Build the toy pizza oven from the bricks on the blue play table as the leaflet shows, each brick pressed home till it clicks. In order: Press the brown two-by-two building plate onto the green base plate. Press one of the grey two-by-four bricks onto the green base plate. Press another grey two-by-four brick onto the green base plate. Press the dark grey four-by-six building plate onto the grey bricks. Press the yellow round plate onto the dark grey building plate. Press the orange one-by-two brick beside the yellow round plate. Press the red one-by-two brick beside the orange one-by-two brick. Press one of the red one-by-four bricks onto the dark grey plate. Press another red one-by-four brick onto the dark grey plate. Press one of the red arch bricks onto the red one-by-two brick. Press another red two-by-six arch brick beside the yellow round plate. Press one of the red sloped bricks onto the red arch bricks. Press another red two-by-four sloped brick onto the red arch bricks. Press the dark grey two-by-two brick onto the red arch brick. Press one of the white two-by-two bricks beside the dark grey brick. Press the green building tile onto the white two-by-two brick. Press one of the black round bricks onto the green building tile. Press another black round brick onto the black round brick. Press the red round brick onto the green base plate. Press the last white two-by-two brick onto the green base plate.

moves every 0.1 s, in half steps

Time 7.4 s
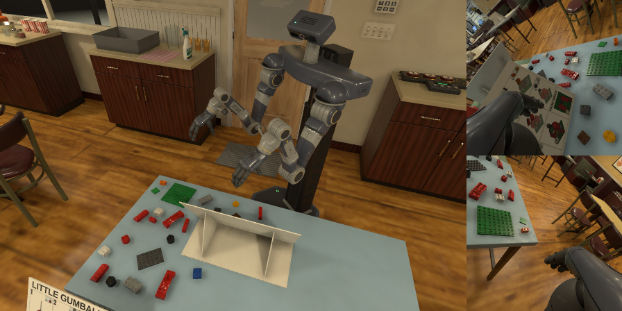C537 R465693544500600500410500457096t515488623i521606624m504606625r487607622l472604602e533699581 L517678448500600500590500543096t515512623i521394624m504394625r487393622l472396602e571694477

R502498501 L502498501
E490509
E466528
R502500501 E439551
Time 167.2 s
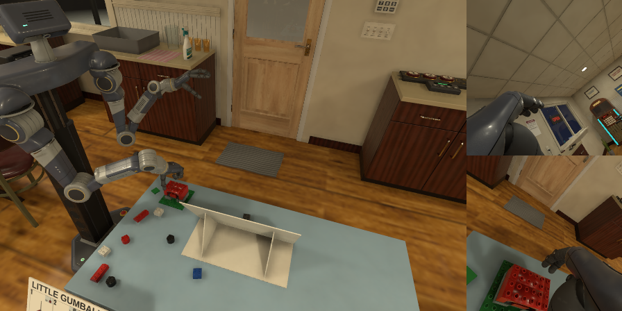C537 R435707472500600500553500585082t515498624i524596625m506594625r490540566l478539560e351686438 L468626549592537492463593503096t515512623i521394624m504394625r487393622l472396602e365690539

R461508433500560500500t500517501i500491501m500494500r500500498l501500498
R461510433500560500500t500501500i500498500m500498500r500500501l501500500
R461510433498560501500r500500501
R461512433498560501500l500500501
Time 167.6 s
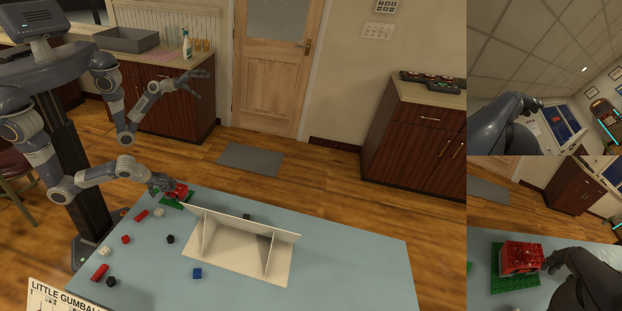C537 R425709455500600500588500547070t515505625i524590625m506591625r490540566l479539559e334690440 L468626549592537492463593503096t515512623i521394624m504394625r487393622l472396602e365690539

R461512433500560500500
R461510433500560500500
R461510433498560501500
R460512435498560501500
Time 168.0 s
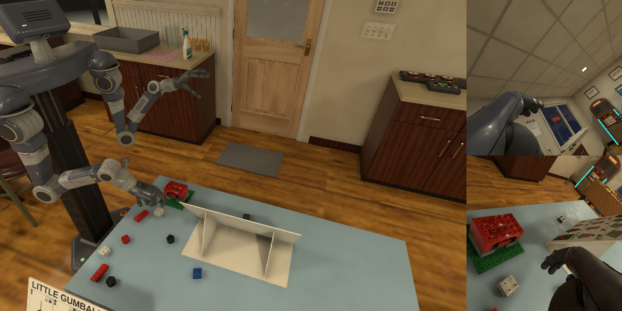C537 R417711440500600500600500502074t515502624i524591625m506592625r490540566l479539560e320690442 L467626549592537492463593503096t515512623i521394624m504394625r487393622l472396602e365690539

R460512435500560500500
R462510434500560500500
R461510433498560501500
R461512433498560501500
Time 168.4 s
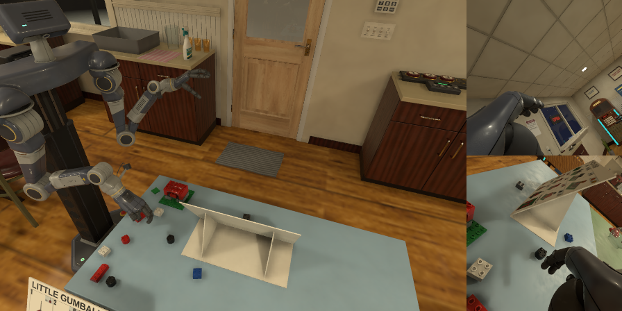C537 R408714425500600500590500457074t515502624i524591625m506592625r490540566l479539560e311689444 L467626549592537492463593503096t515512623i521394624m504394625r487393622l472396602e365690539

R462512434500560500500
R462510434500562500500
R461510433498562501500
R461512433498560501500
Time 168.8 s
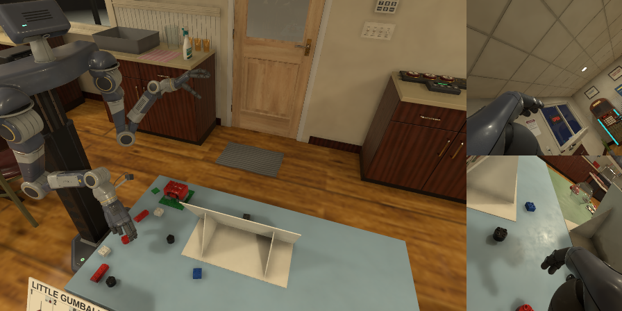C537 R400716410500600500561500421074t515502624i524591625m506592625r490540566l479539560e309688445 L467626549592537492463593503096t515512623i521394624m504394625r487393622l472396602e365690539

R462512434500560500500
R460510435500560500500
R462510434500560500500
R461512433501560502500
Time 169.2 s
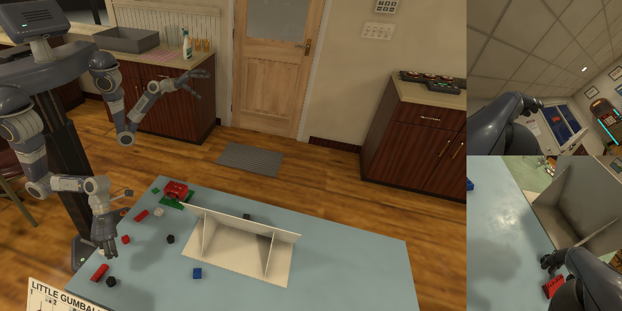C537 R391719396501600500519500402074t515502624i524591625m506592625r490540566l479539560e313689446 L467626549592537492463593503096t515512623i521394624m504394625r487393622l472396602e365690539

R462512434499560503500
R464514438498556501500
R465516444500550500500
R475522459500538500500
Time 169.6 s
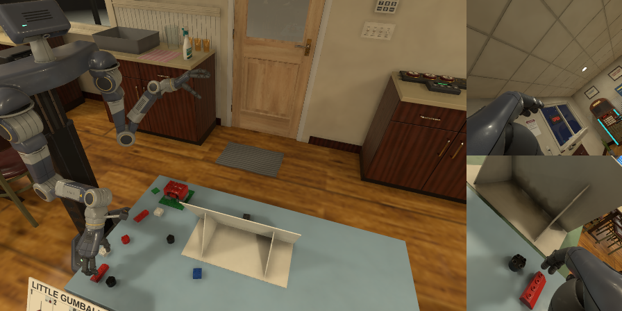C537 R383722382500600501477501403074t515502624i524591625m506592625r490540566l479539560e321690444 L468626549592538492463593503096t515512623i521394624m504394625r487393622l472396602e365690539

R485524476498524501500
R491516489498512501500
R496504498500504500500
hold
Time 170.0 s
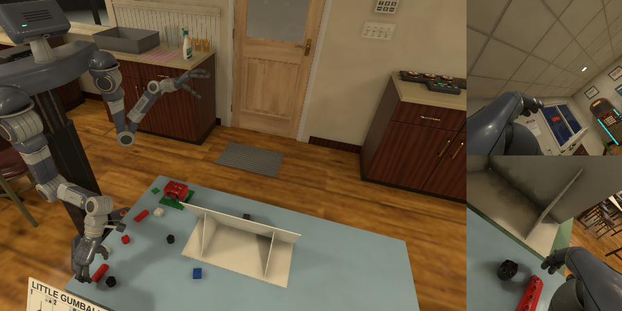C537 R381726378500600500465500406074t515502624i524591625m506592625r490540566l479539560e323690443 L467626549592537492463593503096t515512623i521394624m504394625r487393622l472396602e365690539

hold
R498510501
R498520501
R498524501
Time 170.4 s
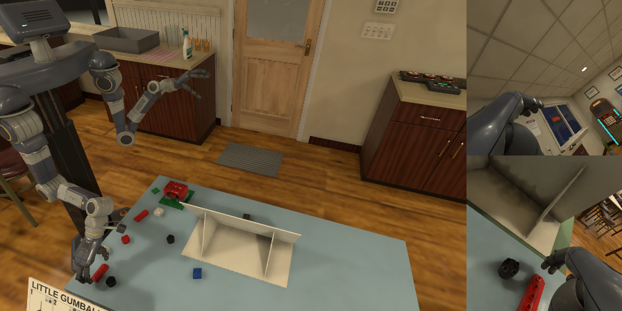C537 R381728379500600500465500406074t515502624i524591625m506592625r490540566l479539560e323690443 L467626549592537492463593503096t515512623i521394624m504394625r487393622l472396602e365690539

R500526500
R498524501
R498518501
R498510501
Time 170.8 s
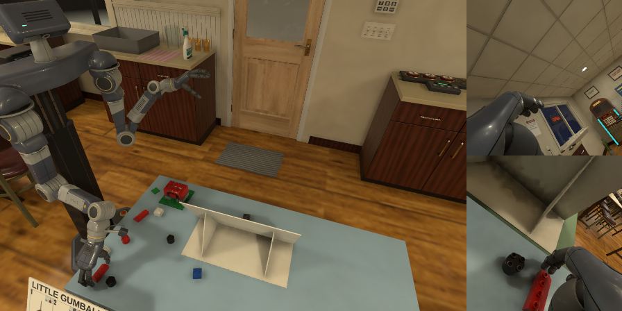C537 R381733379500600500465500406074t515502624i524591625m506592625r490540566l479539560e322690443 L468626549592538492463593503096t515512623i521394624m504394625r487393622l472396602e365690539

hold
hold
Rt500505500i500495500m500496500
Rt500513500i500487500m500488500
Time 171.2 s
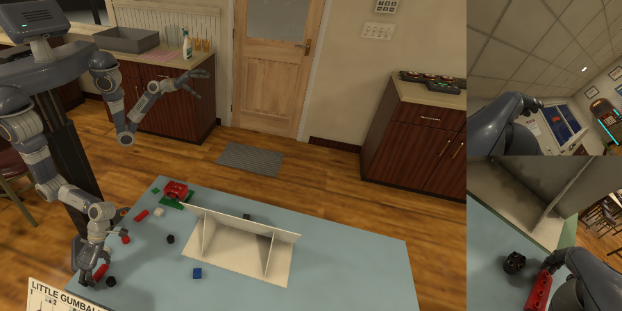C537 R381734379500600500465500406070t515504624i524589625m506590625r490540566l479539560e322690443 L467626549592537492463593503096t515512623i521394624m504394625r487393622l472396602e365690539

Rm500488500
Rt500504500i500498500m500499500
Rt501516499i499495500m500497499r500500498l500500498
Rt502528496i499489499m500491498r500500497
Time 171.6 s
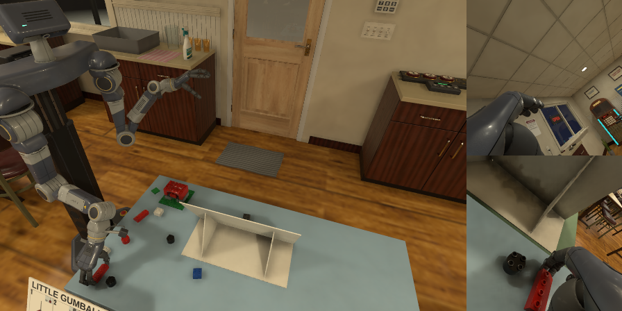C537 R381734379500600500465500406059t515511624i524585625m506585625r490540565l479539559e322690443 L467626549592537492463593503096t515512623i521394624m504394625r487393622l472396602e365690539

Rt502532494i499484498m500486497l501500497
Rm500485497r500500497
Rt502532494i498481498m500483497r500500497l501501497
Rr500500497
Rt503532493r500500497l500500498
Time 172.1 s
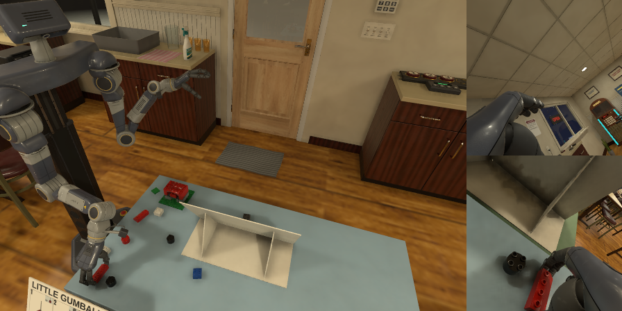C537 R381734379500600500465500406058t515511625i524584625m506584625r490540561l479540555e322690443 L467626549592537492463593503096t515512623i521394624m504394625r487393622l472396602e365690539

R499496503500498500500t503533493i499482498r500500497l500500498
R503478505500492500500
R508458514500482500500
R520456532500464500500r499501498l500501498
